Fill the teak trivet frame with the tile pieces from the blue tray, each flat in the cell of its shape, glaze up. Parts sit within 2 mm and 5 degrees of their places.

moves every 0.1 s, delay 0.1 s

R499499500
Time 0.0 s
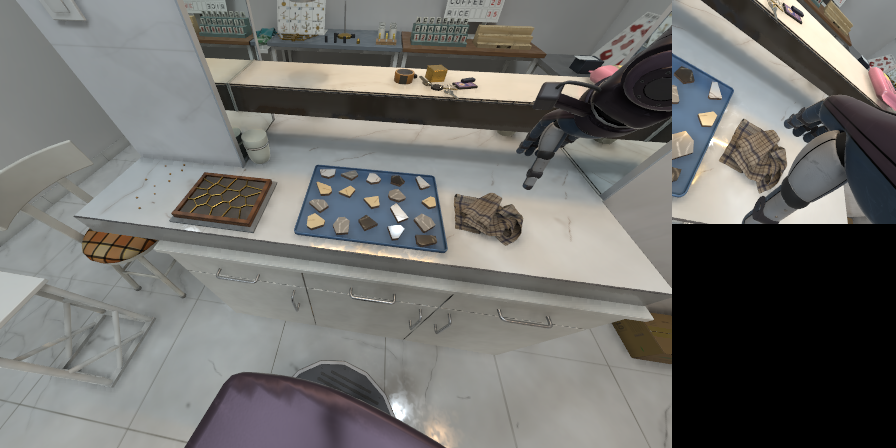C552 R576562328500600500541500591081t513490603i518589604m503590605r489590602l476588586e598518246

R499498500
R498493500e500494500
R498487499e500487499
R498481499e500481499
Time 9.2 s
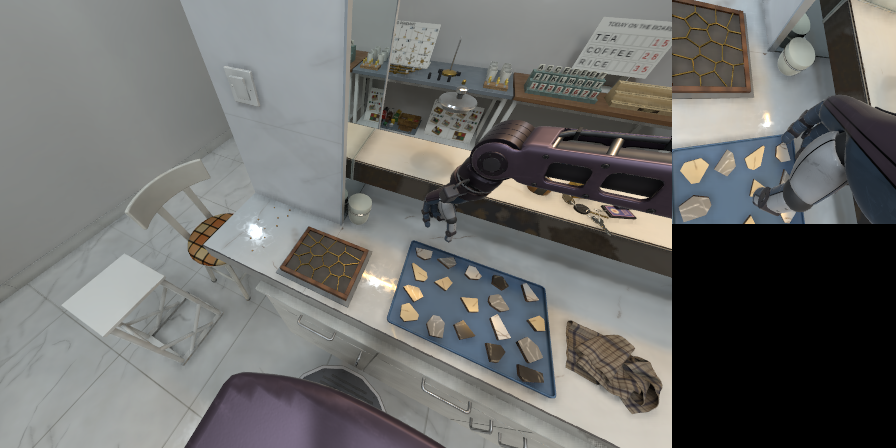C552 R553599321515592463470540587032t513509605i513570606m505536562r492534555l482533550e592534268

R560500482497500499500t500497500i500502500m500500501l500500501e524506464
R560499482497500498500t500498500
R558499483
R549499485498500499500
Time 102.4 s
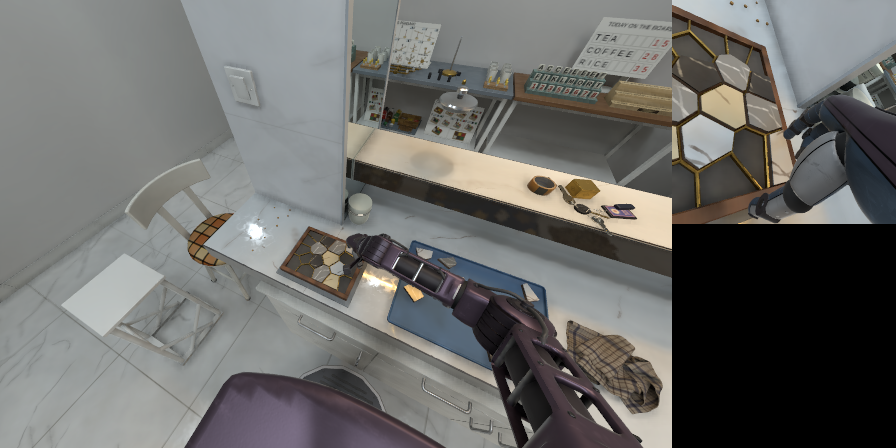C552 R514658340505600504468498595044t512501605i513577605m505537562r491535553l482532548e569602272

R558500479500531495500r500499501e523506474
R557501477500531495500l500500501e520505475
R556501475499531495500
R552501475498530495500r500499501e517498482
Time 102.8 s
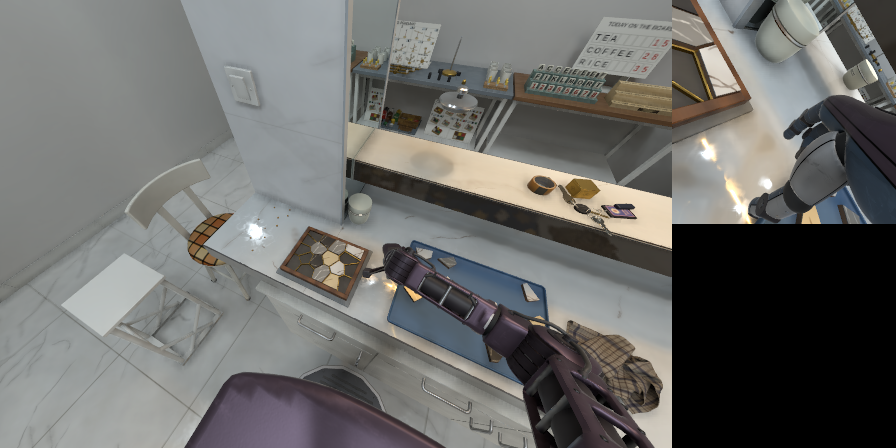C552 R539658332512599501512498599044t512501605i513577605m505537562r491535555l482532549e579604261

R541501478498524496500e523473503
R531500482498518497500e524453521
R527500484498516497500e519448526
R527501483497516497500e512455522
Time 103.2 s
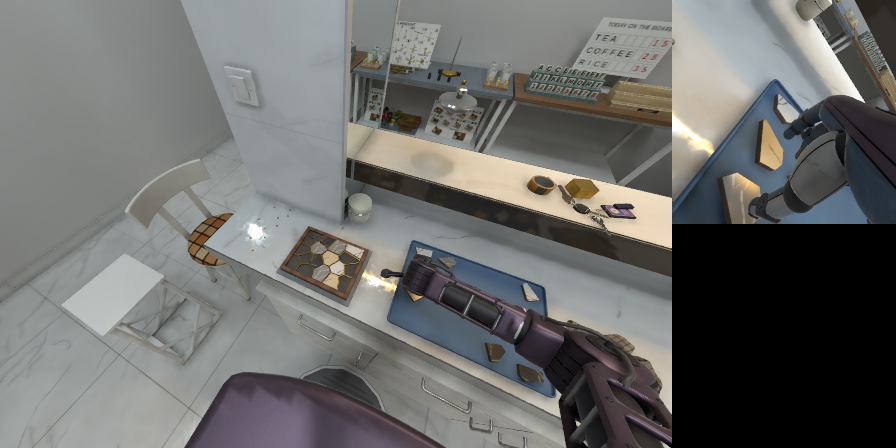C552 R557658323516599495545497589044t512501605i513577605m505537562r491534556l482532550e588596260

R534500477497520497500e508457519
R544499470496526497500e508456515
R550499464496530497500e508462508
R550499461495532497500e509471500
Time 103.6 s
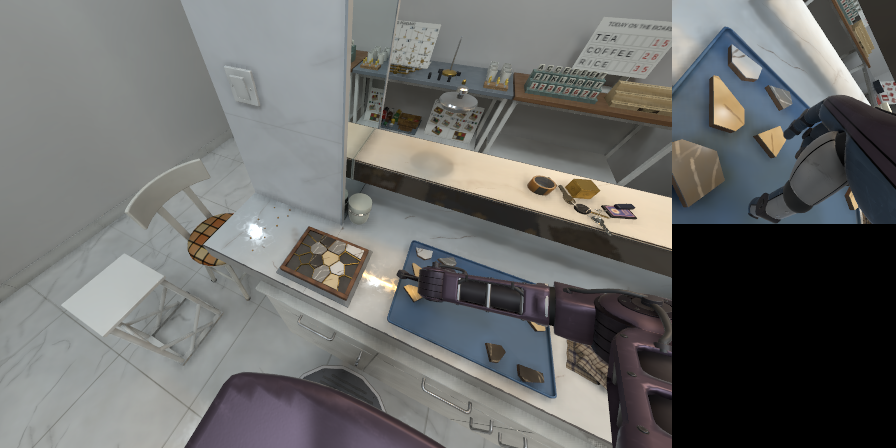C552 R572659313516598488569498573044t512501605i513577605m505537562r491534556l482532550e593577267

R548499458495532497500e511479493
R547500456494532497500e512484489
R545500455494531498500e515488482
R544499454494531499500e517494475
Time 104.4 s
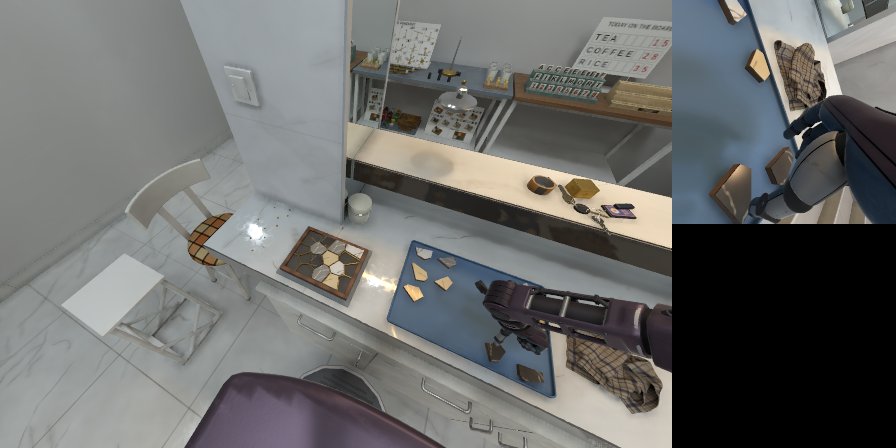C552 R607659279501594467600498498044t512501605i513577605m505537562r491534556l482532550e604567253

R518513473497516500500
R511510483498510500500
R505506492499505500500
R501502497
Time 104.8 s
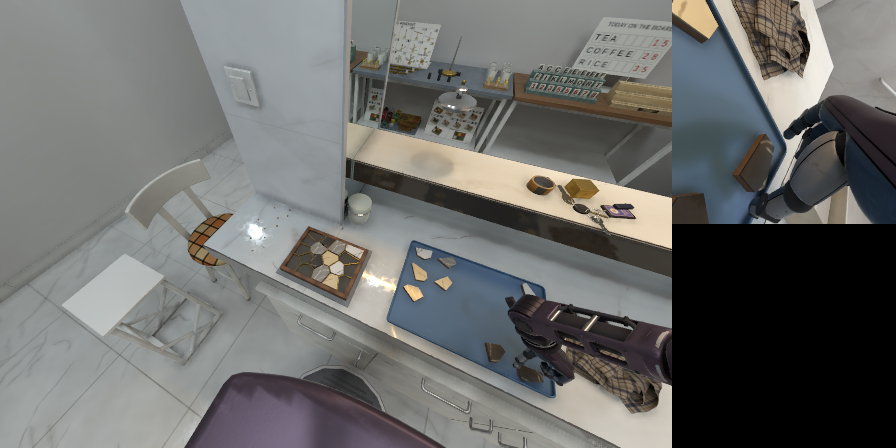C552 R617665265490593464595498468044t512501605i513577605m505537562r491534556l482532550e605571248

hold
R499499500
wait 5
R499504501
R499509501
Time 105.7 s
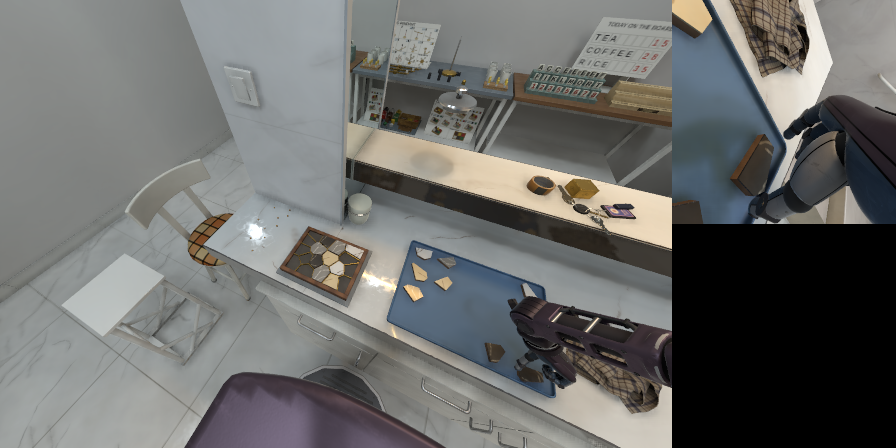C552 R618666264489593464594498467044t512501605i513577605m505537562r491534556l482532550e605571247

R499511500
R499509500t500504500i500495500
R499506500
R499503500t500504500
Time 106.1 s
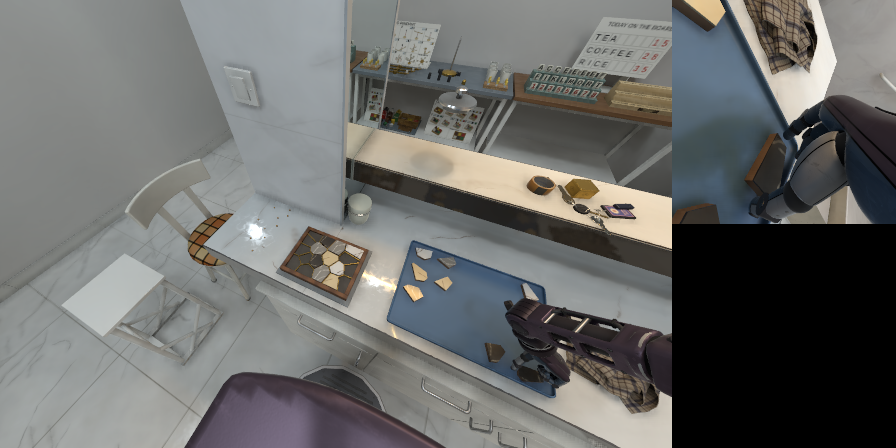C552 R618670264489593464594498467043t512501605i513577605m505537562r491534556l482532550e604574249

R499501500t500503500i500495500
Rt500503500i500495500
Rt500503500
Rt500499500i500501500
Rt500503500i500496500r500500499
Rt501507500i501492500m500500497r500500497l501501498
Rl501500498
Rt501508500i501492500
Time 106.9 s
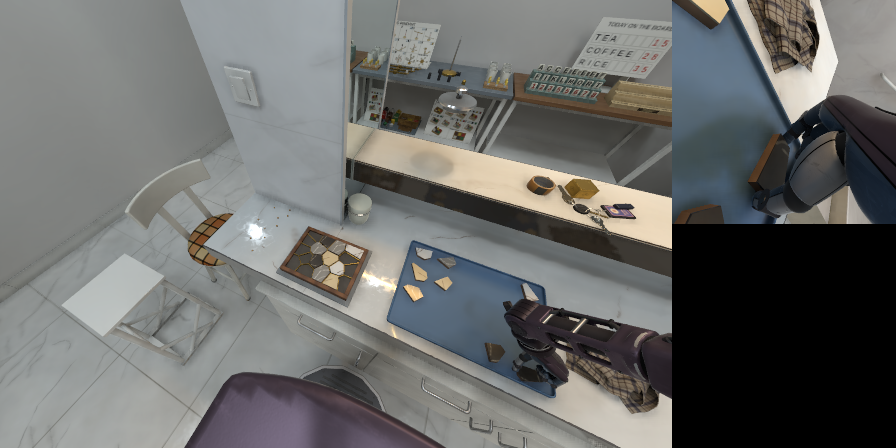C552 R618671264489593464594498467035t512506605i512569605m505537562r491534555l482532550e604575249

R498494500t500508500i500492499m500500497r500500498l500500498
R498488501500499500500r500500498
R496478504500495500500m500500497r500500498l500500498
R493473508500489500500
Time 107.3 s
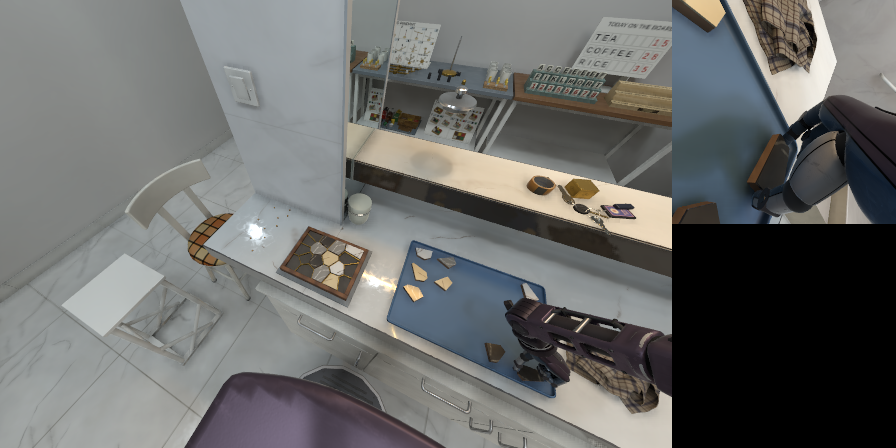C552 R618670264489593464594498467034t513506605i513569606m505537558r492534552l482533547e604573248

R488475515500483500500m500500498r500500498l500501498e503479503
R484482519500477500500
R480490525500471500500
R477496528500467500500
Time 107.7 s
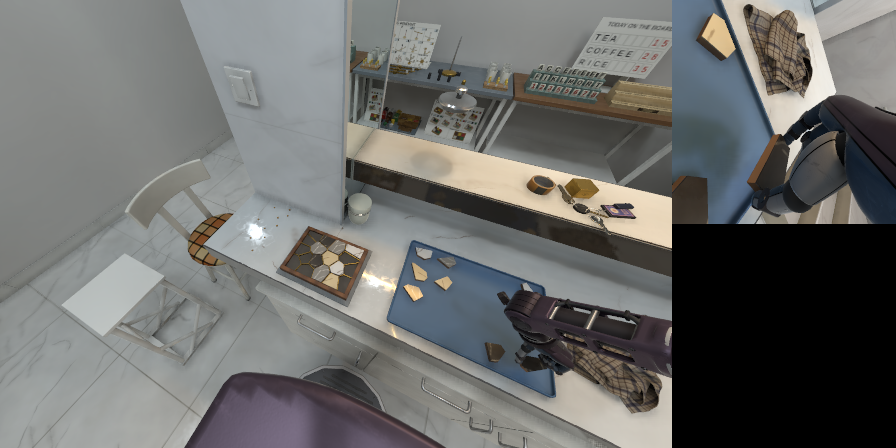C552 R614659270498593463599498489034t513506605i512568605m505537555r492533550l482533545e606566249

R475499529500465500500m500501499r500501499l500501499
R474499528500464500500e492497517
R473499527500464500500e492497516
R472500526500464500500e496500508
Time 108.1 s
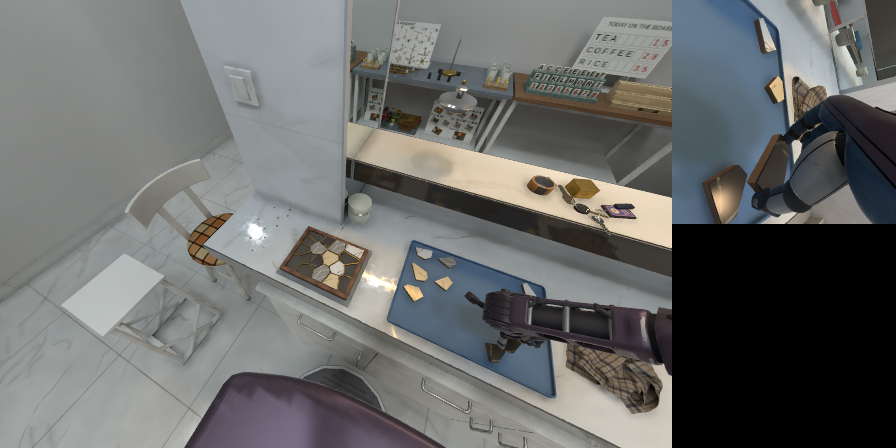C552 R605658282516593466593498538034t513506605i512568605m505538554r492534549l482534544e603565255

R472500525500464500500i501493500r500501499e500508498
R472500523500464500500e504511490
R472500522501464501500e505514485
R470500522501464501500e505514484
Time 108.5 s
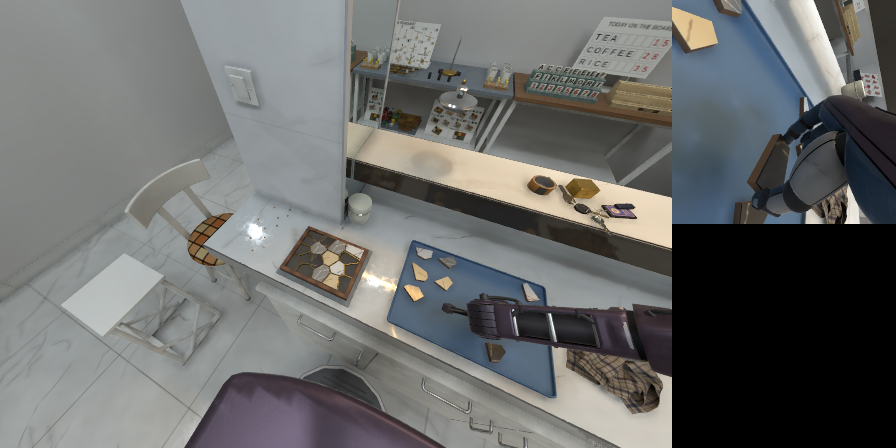C552 R595658293531592478562498579034t513506605i513569605m505538554r492535548l482535544e602567256

R470500521501464500500e505513484
R470500520500464500500e504514484
R470499519500464500500e504513484
R470499518501465501500e503512485
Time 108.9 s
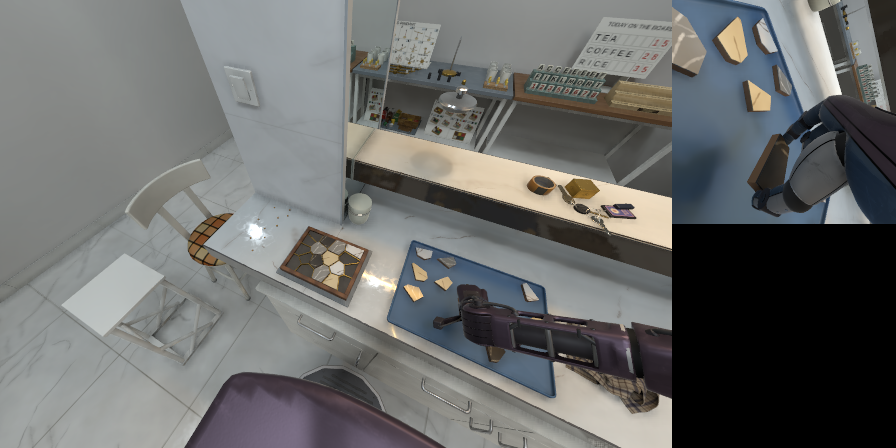C552 R583659302538593496514499599034t513506605i513569606m505538554r492535548l482535544e604572251

R468499517501464501500e501507492
R468500516500464500500
R467500515500464500500
R467500514500464501500
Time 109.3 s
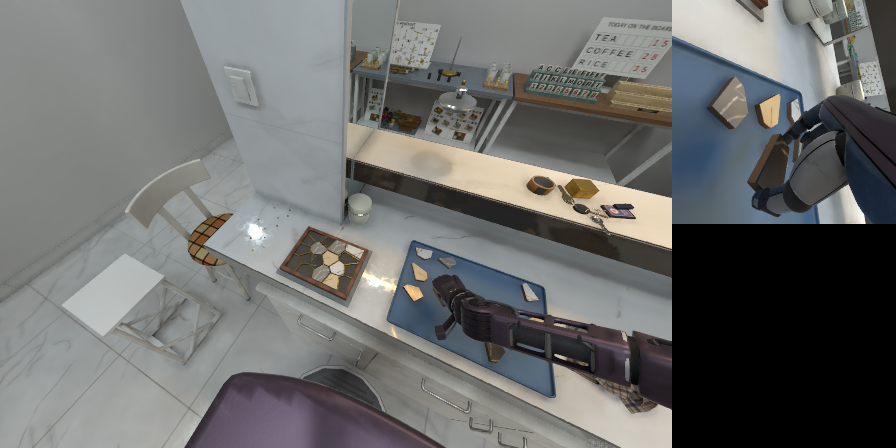C552 R570659310535593515464499593034t513506605i513569606m505538554r492535548l482535544e604575250

R467499513500464501500
R467499511500464501500
R466499510500464500500
R466500510500464500500
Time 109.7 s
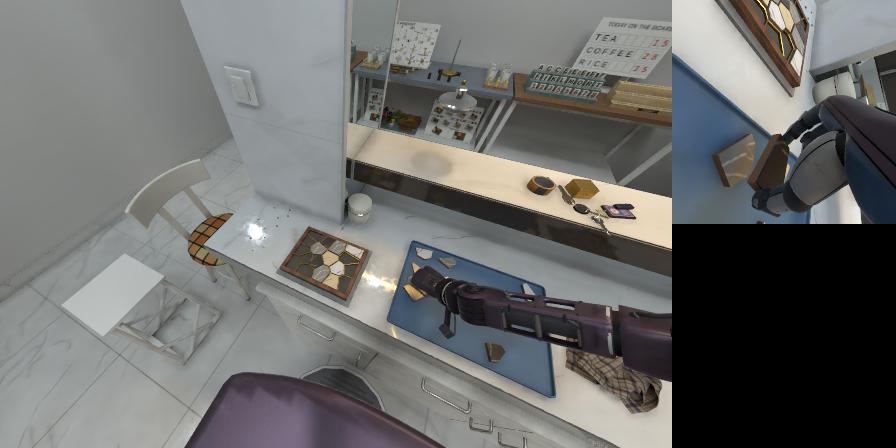C552 R556659316522593530422498563034t513506605i513569606m505538554r492535548l482535544e601572257

R465499509500464500500
R465499508500465501500
R465499506499465500500e475498529
R465500505499464500500e473502527
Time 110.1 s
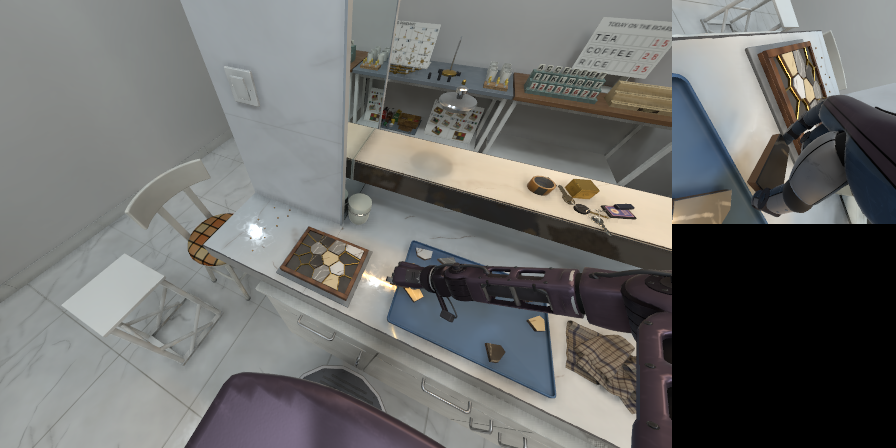C552 R541659320504592538401498516034t513506605i513569606m505538554r492535548l482535544e593568270

R464500504500464500500e470504527
R463499503500464500500e467506526
R463499502500464500500e465511524
R463499502500465500500e464515519
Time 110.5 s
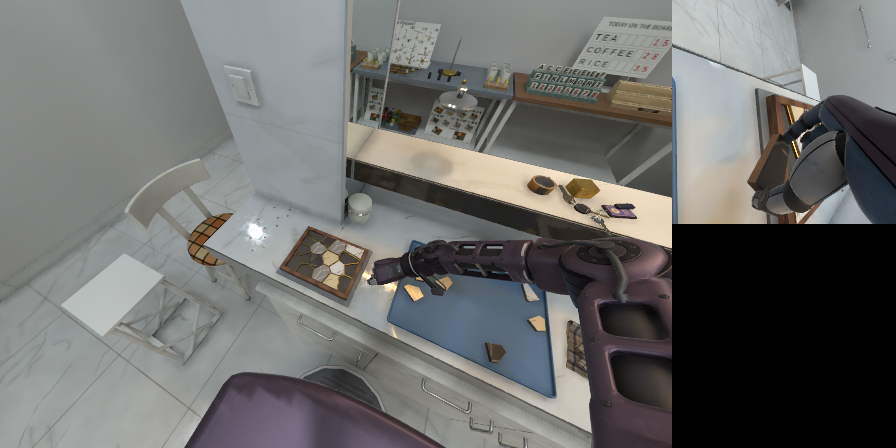C552 R526658322485593535406498465034t513506605i513569606m505538554r492535548l482535544e580569281

R463501501500464500500e461523516
R464504500500465500500e457527513
R468507499499470500500e457528508
R474508498500476499500e461524505
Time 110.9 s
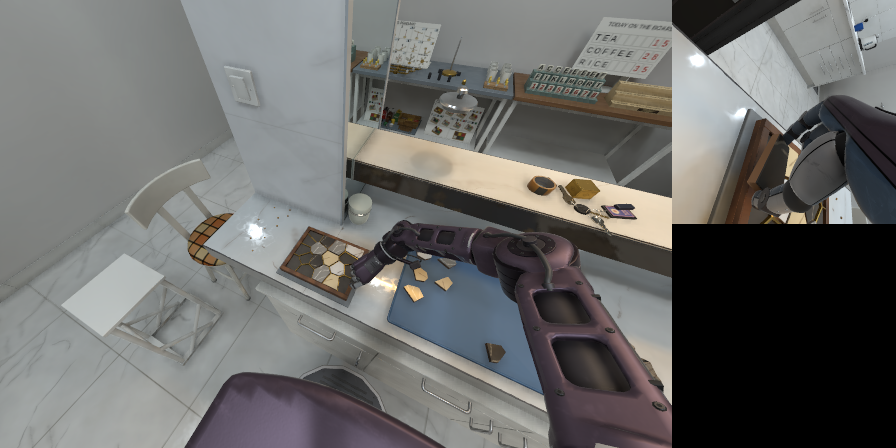C552 R511659322470592523436498423034t513506605i513569606m505538554r492535548l482535544e565578288

R482507498500483499500e470518502
R489505499500490500500
R495503499500495500500
R498501499
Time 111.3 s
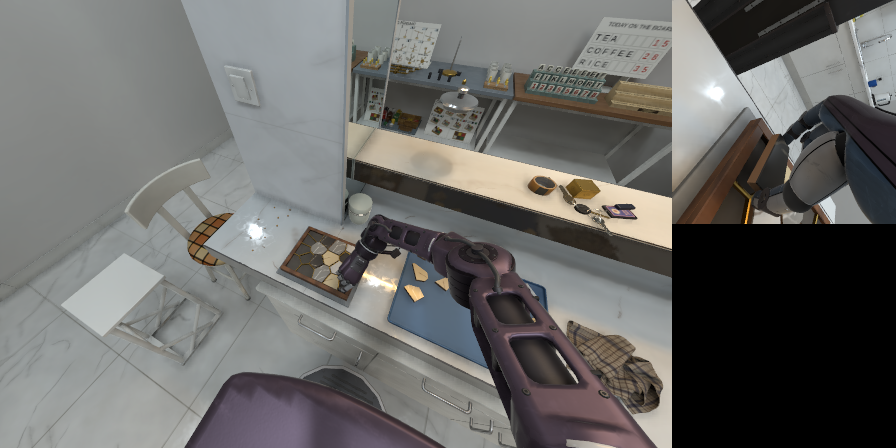C552 R503662322465593514458498409034t513506605i513569606m505538554r492535548l482535544e552586289

hold
hold
R500502498500501500500
R500505498
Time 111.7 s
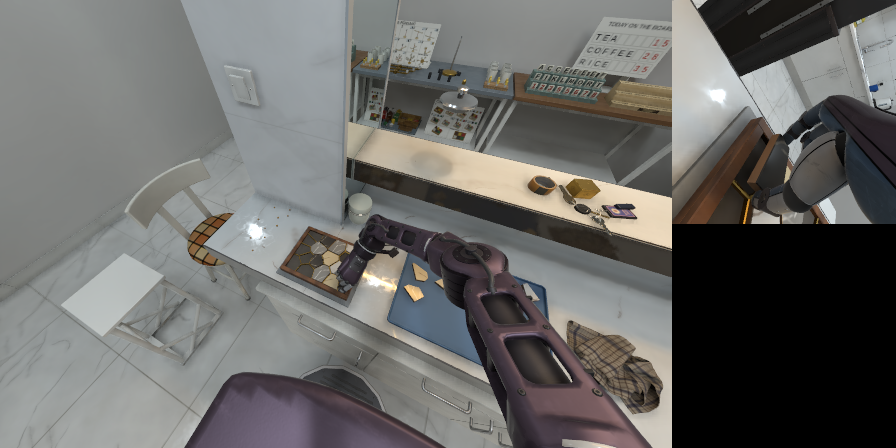C552 R503662322465593513460498409034t513506605i513569606m505538554r492535548l482535544e550586289

R499506498e499508495
R499505499e498509495
R499504499e499507496
R499503499t500506500i500494500e499503498
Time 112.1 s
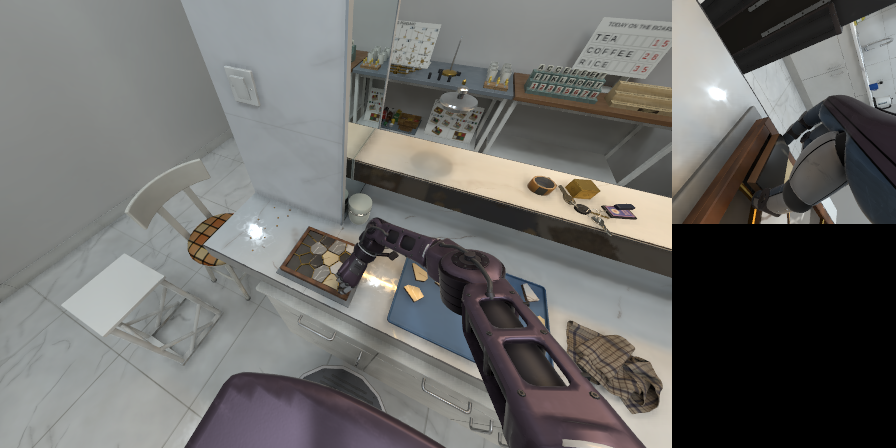C552 R503665321465593513459498409034t513506605i513569606m505538554r492535548l482535544e550589288

Rt500502500i500498500e500502499
Rt500499500i500501500
Rt500497500i500503500
Rt500496500i500504500
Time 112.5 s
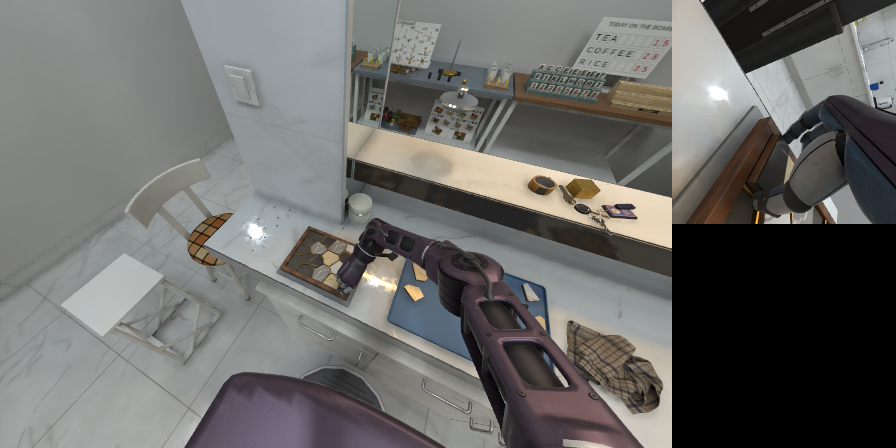C552 R503665321465593513459498409036t513506605i512570606m505538554r492535548l482535544e550590288

hold
Rt500499500i500504500m500499503r500499502l500500501
Rm500499505r500499504l500500503
R500499500m500499506r500499503l500499503
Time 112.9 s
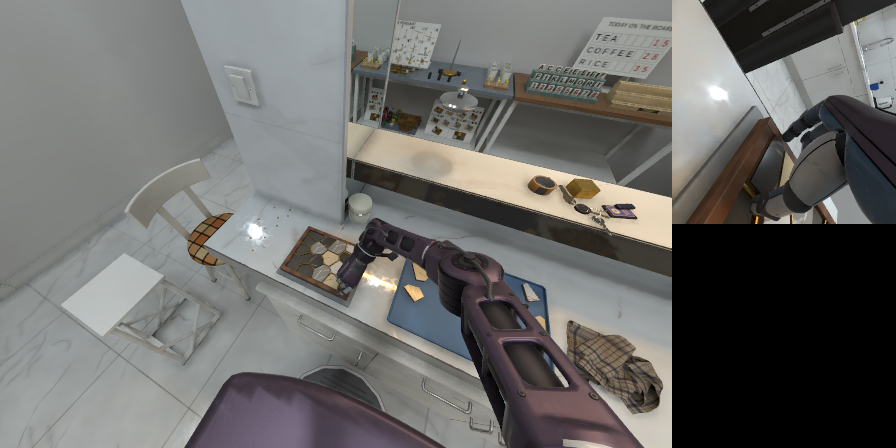C552 R503665321465593513459498409041t512502605i512574606m505537556r492535549l482535544e550590288

R500494499m500500505
R501489499500501500500t500504500i500497500m500500504r500500504l501498504
R508487499500502500500
R519486498500503500500
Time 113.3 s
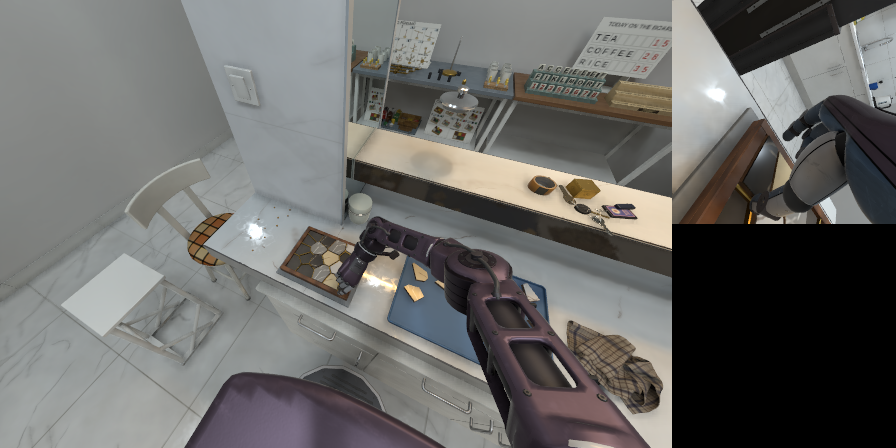C552 R503663321465593514459498409040t513503605i512575606m505537561r492534552l482533547e552588288

R531489497500505500500t500503500i500497500l500500501
R542492496500507500500t500503500i500497500r500500501
R553496495500509500500i500497500
R561498494500511500500t500502500m500500499
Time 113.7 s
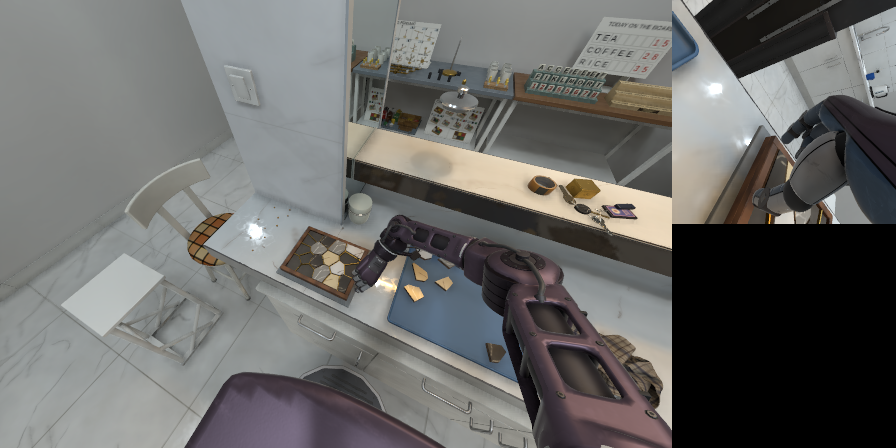C552 R518659320466593517451498413033t512508605i512571606m505537563r492534555l482532550e565584285

R564503494500511500500t501507500i501493500m500500497r500500498l500500498
R563507494500511500500t500501500i500498500m500500499r500499500l500501500
R554512495500509500500t500506499i500493499m500500499r500500499l500501499
R543514496500507499500t500497500i500503500m500500502r500500501l500500501
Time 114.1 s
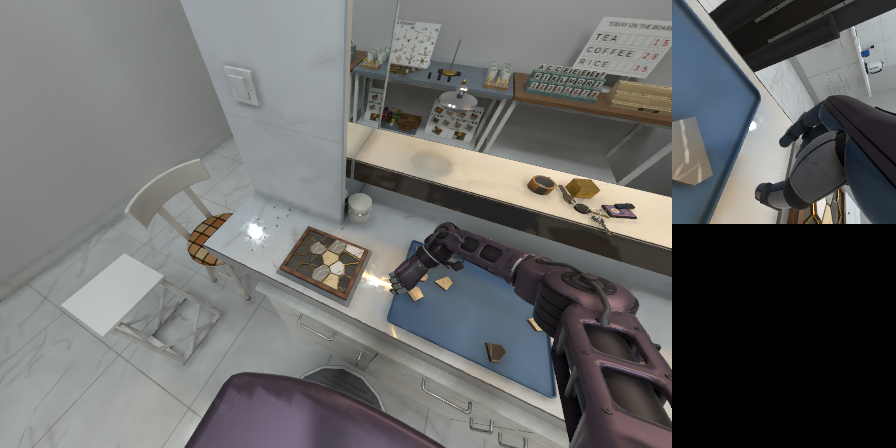C552 R544660318469592522438498422027t513512605i513566606m505537561r492534555l482533549e581583276

R529513497500505499500
R518510498500504499500i500505500
R508506499
hold
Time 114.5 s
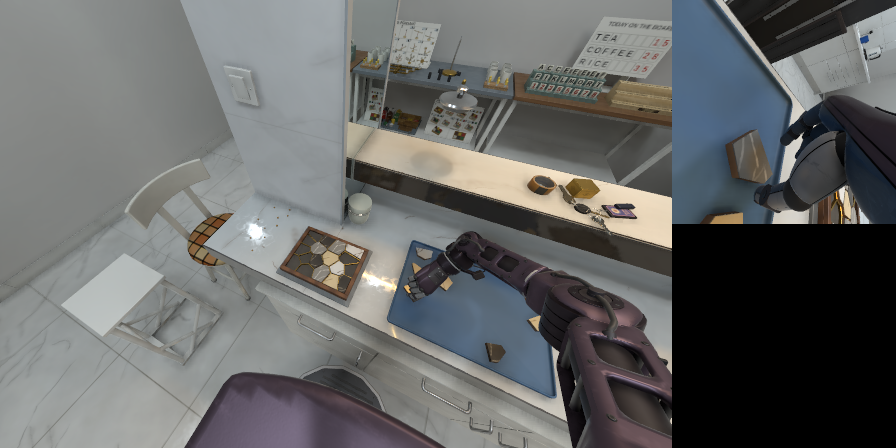C552 R555665317471593524433498426030t513510605i513568606m505537562r492534555l482533550e583586272

hold
hold
R499494500
R499488500
R499486499
